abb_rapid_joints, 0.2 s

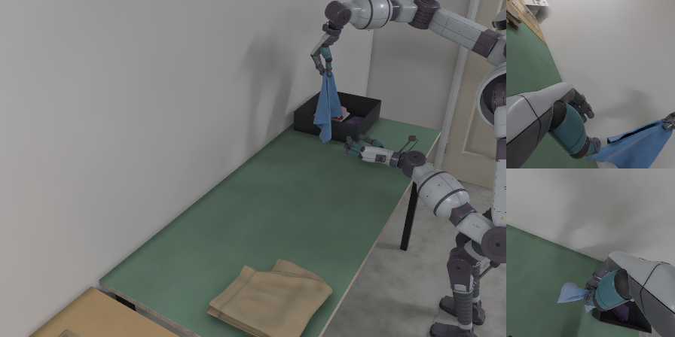R joints 127 14 -94 74 93 -90 72, 774 92 1237, -39 9 -91, 89 -20 -40, 0, tips 23 51 154, 32 65 155, 8 62 155. L joints 0 35 -14 136 129 40 -15, 567 229 1030, 85 -53 6, -53 -85 0, 45, tips 21 -26 153, 30 -90 154, 6 -91 154. Torso joints 501. Base. Camera 28 1832 1905, 47 -71 -52, -84 -54 -2
T_ROB_R: MoveAbsJ [127.1,13.7,-94.3,73.9,93.4,-90.1,72.4], vmax, fine, tool0;
T_ROB_R: g_MoveTo 0.0;
T_ROB_R: Set_thumb [23.0,50.5,154.1];
T_ROB_R: Set_index [31.7,64.7,155.1];
T_ROB_R: Set_middle [8.3,61.9,155.4];
T_ROB_L: MoveAbsJ [0.3,35.5,-13.8,135.9,129.1,40.4,-15.2], vmax, fine, tool0;
T_ROB_L: g_MoveTo 44.5;
T_ROB_L: Set_thumb [21.4,-25.6,153.0];
T_ROB_L: Set_index [29.9,-90.2,154.3];
T_ROB_L: Set_middle [5.8,-90.8,154.3];
Set_torso [500.7];
Set_base [0.0,0.0,0.0];

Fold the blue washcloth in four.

T_ROB_R: MoveAbsJ [127.1,13.7,-94.3,73.9,93.4,-90.2,72.5], vmax, fine, tool0;
T_ROB_R: Set_thumb [26.0,89.8,135.0];
T_ROB_R: Set_index [28.0,39.8,142.8];
T_ROB_R: Set_middle [7.0,48.0,147.0];
T_ROB_L: g_MoveTo 44.3;
T_ROB_L: Set_thumb [21.3,-24.8,152.8];
T_ROB_L: Set_index [29.9,-90.1,154.3];
T_ROB_L: Set_middle [5.8,-90.7,154.3];
Set_base [0.0,-0.1,0.0];
